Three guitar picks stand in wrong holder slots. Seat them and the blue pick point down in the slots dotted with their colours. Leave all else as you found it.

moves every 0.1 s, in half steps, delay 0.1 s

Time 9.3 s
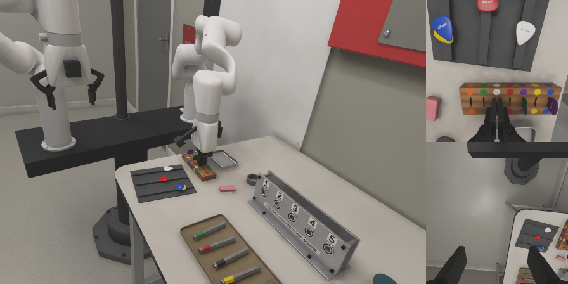C528 R411570421500600500579500562089e315523463 L503620447500600500449500586001e499523548

L499474498
L506470489
L515476475
L524488462
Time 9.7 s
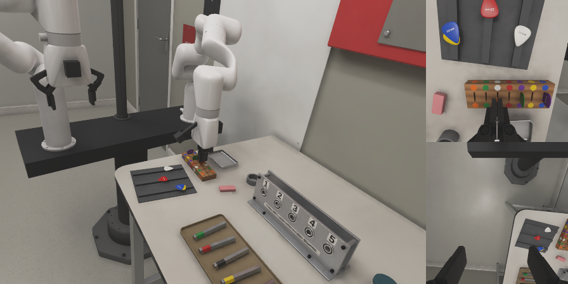C528 R411570421500600500579500562089e315523463 L504615446500600500449500586001e499523547

L528500456
L523506463
L512512479
L501510493
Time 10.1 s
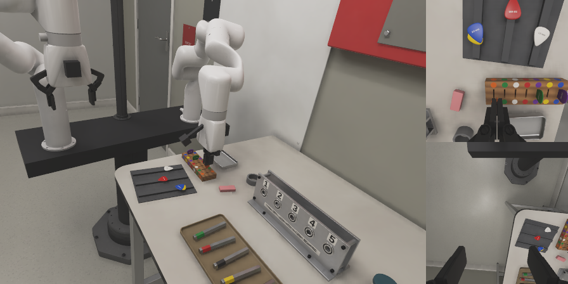C528 R412570421500600500579500562089e315523463 L509615438500600501449499586001e501530541

hold
hold
hold
L500504500
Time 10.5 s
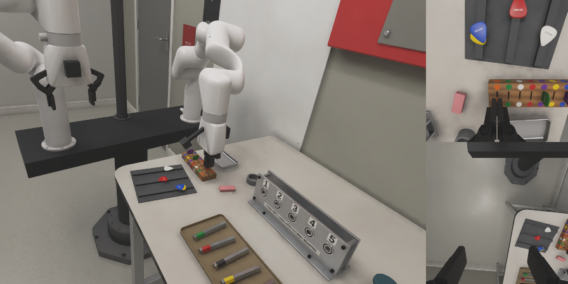C528 R411570421500600500579500562089e315523463 L508616438500600500449500586001e501530541

L500508500
L501512502
L501512502
L500510500
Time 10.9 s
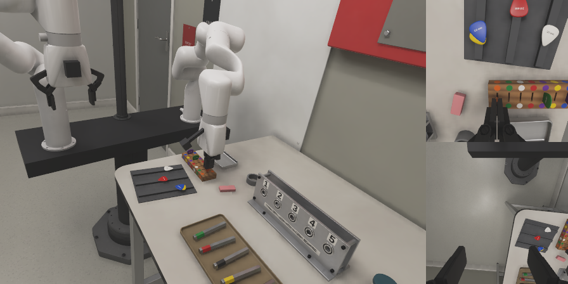C528 R411570421500600500579500562089e315523463 L509617438500600500449500586001e501530541

L500512500
L498512501
L498512501
L500510500
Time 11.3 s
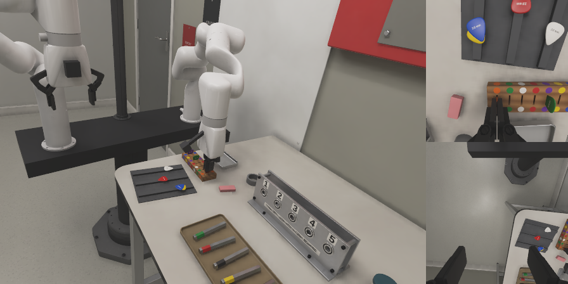C528 R411570421500600500579500562089e315523463 L508619438500600500449500586001e501530541

hold
hold
hold
hold
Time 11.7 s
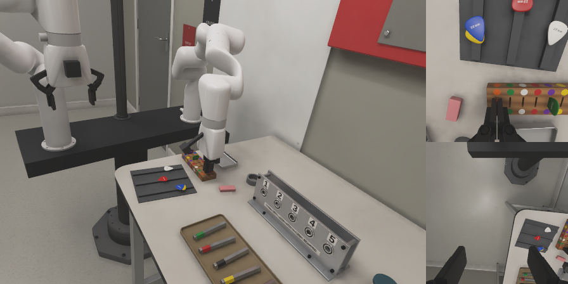C528 R411570421500600500579500562089e315523463 L509620438500600500449500586001e501531541

L500502500500500500510
L500502500500500500504
hold
hold
L500492500
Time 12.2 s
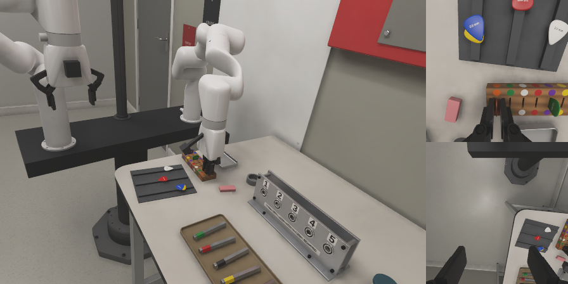C528 R411570421500600500579500562089e315523463 L509621438500600500449500586010e501531540

L500476500
L496464506
L483468525
L470480549
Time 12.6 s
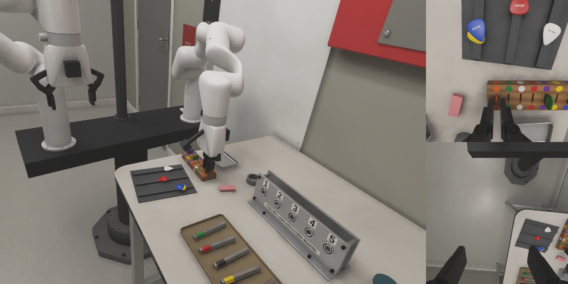C528 R412570421500600500579500562089e315523463 L508616439500600500449500586010e500527543

L460492565
L459496569
L461506564
L470510549
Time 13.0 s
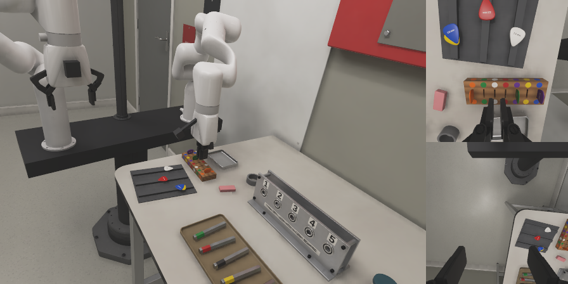C528 R411570421500600500579500562089e315523463 L500614452500600500449500586010e497517554

L486504526
L497500508
hold
hold
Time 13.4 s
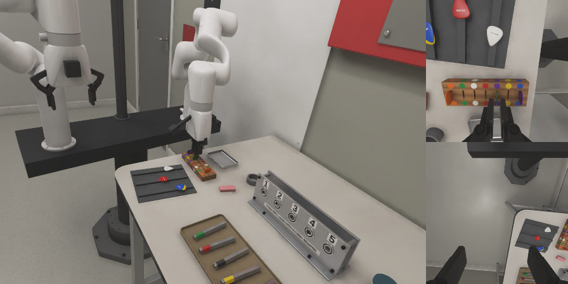C528 R411570421500600500579500562089e315523463 L497615457500600500449500586010e496516556

hold
L500500500
L500504500
L500512500
L500522500
L500524500
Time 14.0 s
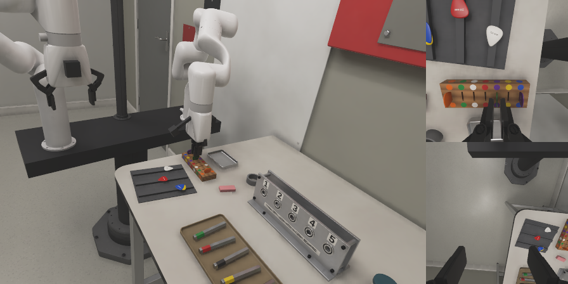C528 R411570421500600500579500562089e315523463 L497617457500600500449500586010e496516555

L500520500
L500512500
L500506500
hold
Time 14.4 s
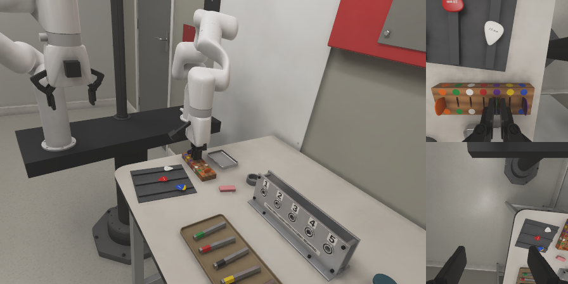C528 R411570421500600500579500562089e315523463 L497620457500600500449500586010e497517554

hold
L500500500500500500490
hold
hold
hold
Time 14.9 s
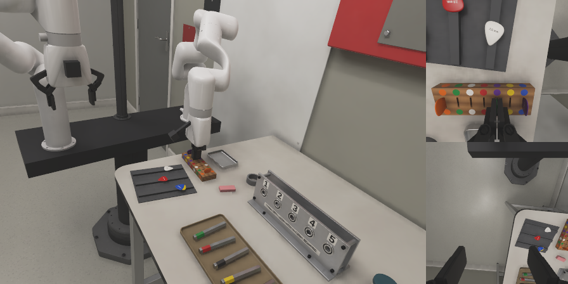C528 R411570421500600500579500562089e315523463 L497620457500600500449500586001e497517554

L500498500
L500494500
L500486500
L500478500
L503474497
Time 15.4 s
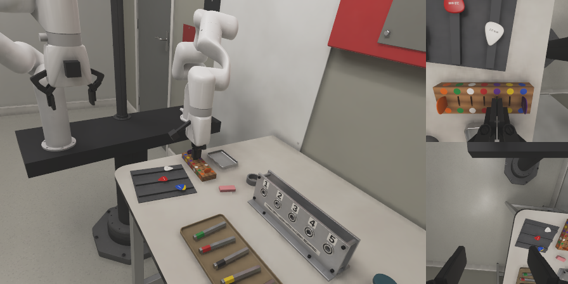C528 R411570421500600500579500562089e315523463 L497618457500600500449500586001e496516555

L509474485
L517478470
L528488456
L533500447
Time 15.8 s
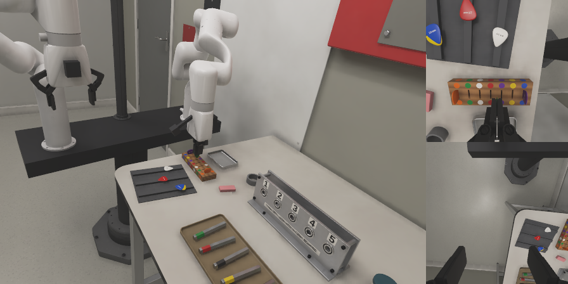C528 R411570421500600500579500562089e315523463 L500613453500600500449500586001e497519552

L531504448
L524508456
L513510476
L507512492
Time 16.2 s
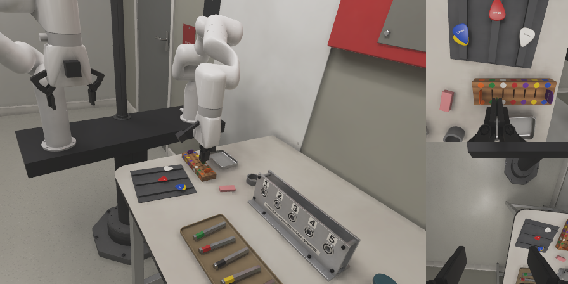C528 R411570421500600500579500562089e315523463 L505614443500600501449499586001e500525545

hold
hold
hold
L500500500
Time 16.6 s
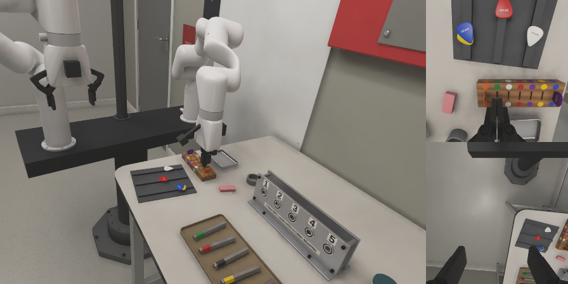C528 R411570421500600500579500562089e315523463 L506616442500600500449500586001e500525545

hold
L500504500
L500508500
L498512501
L500512500
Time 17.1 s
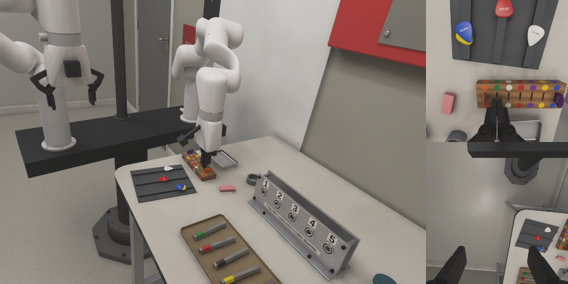C528 R411570421500600500579500562089e315523463 L506617442500600500449500586001e500526545

L500510500
L500512500
L500512500
L500512500
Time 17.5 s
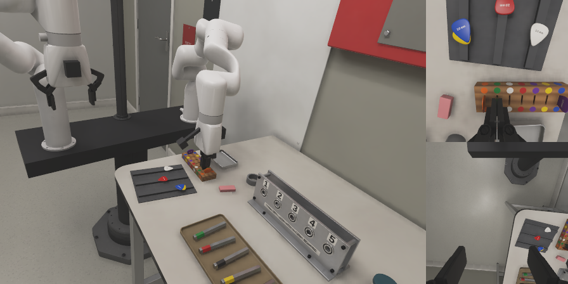C528 R411570421500600500579500562089e315523463 L506619442500600500449500586001e500526544

L500508500
hold
hold
L500500500500500500510
L500500500500500500504
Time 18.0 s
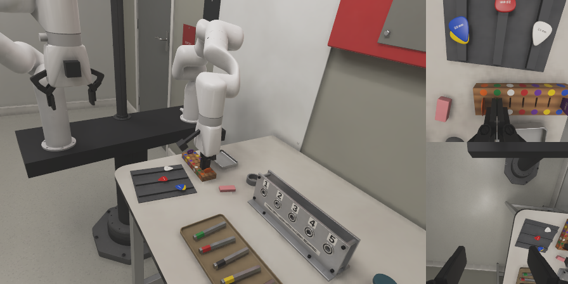C528 R411570421500600500579500562089e315523463 L506620442500600500449500586001e500527544

hold
L500500500
hold
L500488500
L498470501
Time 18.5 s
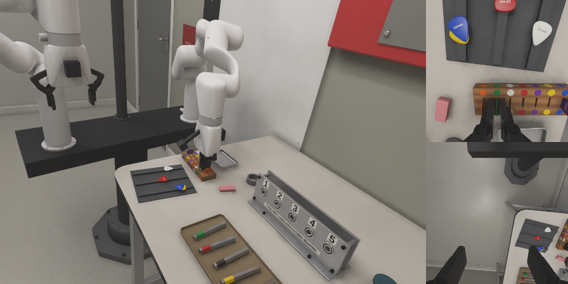C528 R411570421500600500579500562089e315523463 L506620443500600501449500586010e500527544

L491464513
L480474533
L470490554
L462492562
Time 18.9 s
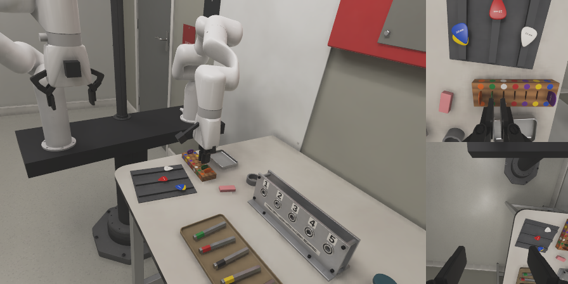C528 R412570421500600500579500562089e315523463 L503615447500600500449500586010e498521550

L457496568
L458502570
L467506562500500500500
L472508548
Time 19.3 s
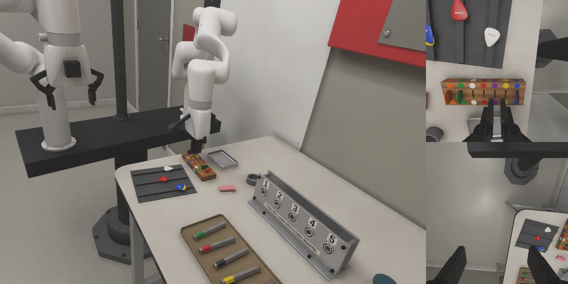C528 R411570421500600500579500562089e315523463 L495614461500600500449500586010e494513561

L481508531
hold
hold
hold
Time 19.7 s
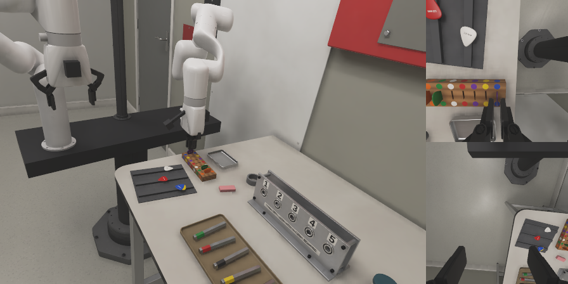C528 R411570421500600500579500562089e315523463 L492615466500600500449500586010e493511564

L500500500
L500504500
L500514500
L500522500
L500526500
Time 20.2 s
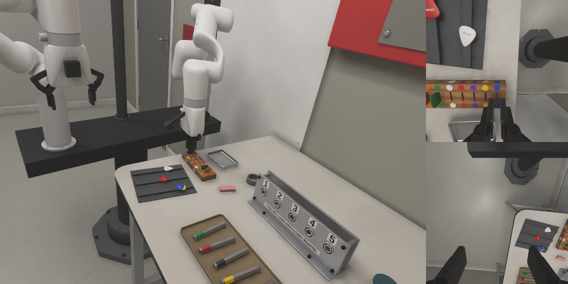C528 R411570421500600500579500562089e315523463 L492618466500600500449500586010e493512563

L500520500
L500512500
hold
hold
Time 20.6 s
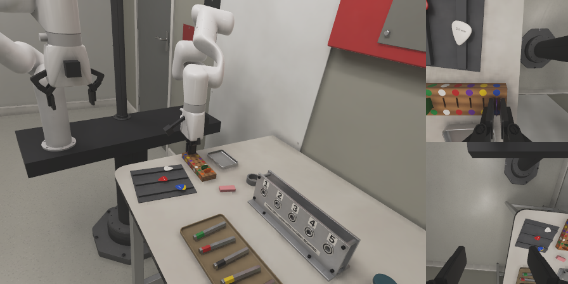C528 R411570421500600500579500562089e315523463 L492620466500600500449500586010e494512561

hold
L500500500500500500490
hold
hold
hold
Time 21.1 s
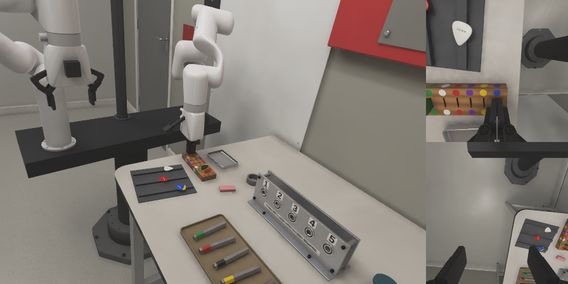C528 R411570421500600500579500562089e315523463 L492620466500600500449500586001e494512561

L500498500
L500492500
L500484500
L500476500
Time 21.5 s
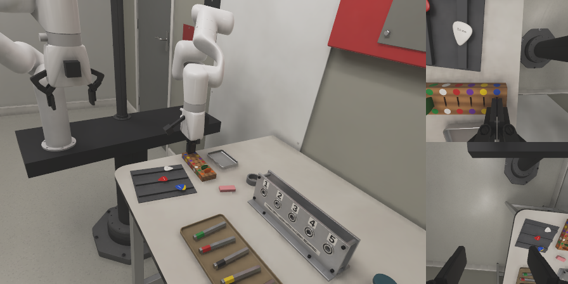C528 R411570421500600500579500562089e315523463 L492619466500600500449500586001e493512562

L504472494
L514474478
L523482463
L530496455
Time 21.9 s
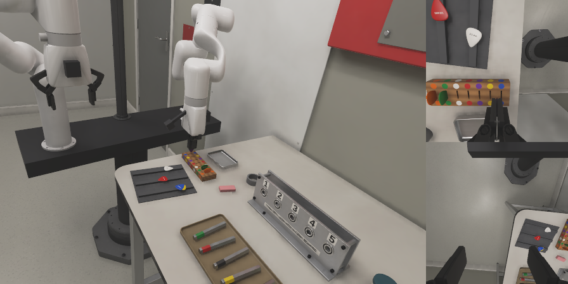C528 R411570421500600500579500562089e315523463 L494614462500600500449500586001e494513561

L525506458
L513510476
L501512493
hold
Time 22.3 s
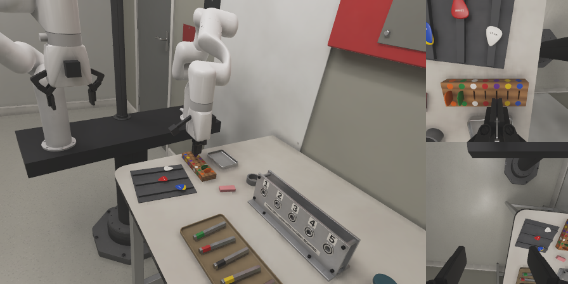C528 R411570421500600500579500562089e315523463 L497615457500600500449500586001e496516556

hold
hold
hold
L500502500
L500506500
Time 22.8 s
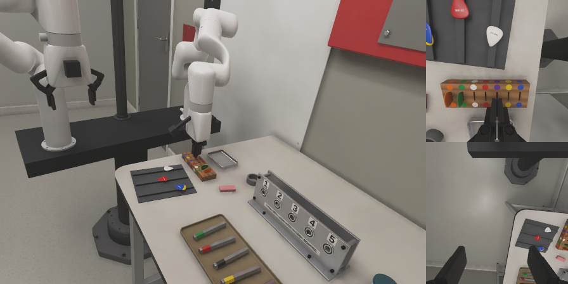C528 R411570421500600500579500562089e315523463 L497616457500600500449500586001e496516556

L500510500
L500512500
L500512500
L500512500
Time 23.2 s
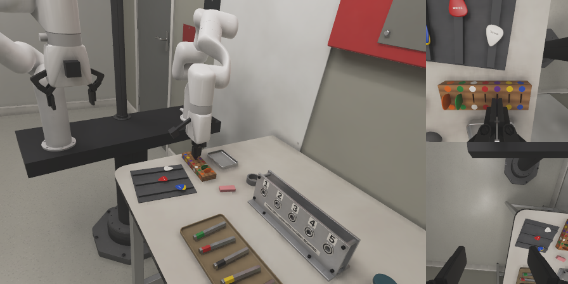C528 R411570421500600500579500562089e315523463 L497618457500600500449500586001e496517555

L500512500
L500512500
L501510502
L501506502
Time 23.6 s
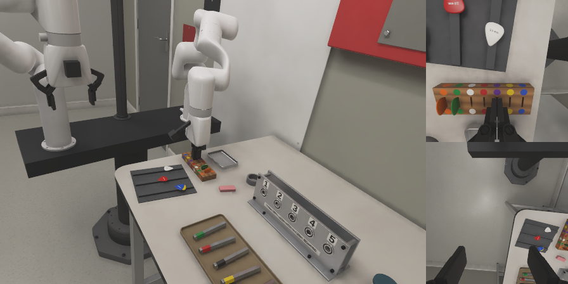C528 R412570421500600500579500562089e315523463 L497620457500600500449500586001e497517554

hold
hold
hold
hold
